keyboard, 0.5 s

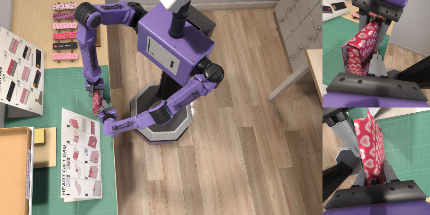R -227 1554 660, 2 99 -17, -99 0 -14, 41. L -183 1564 610, -28 45 85, 94 -6 34, 1. Base. Camera 1638, 8 93 35, 100 -9 0

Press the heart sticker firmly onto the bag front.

R> x3 L> d2 s1 z15
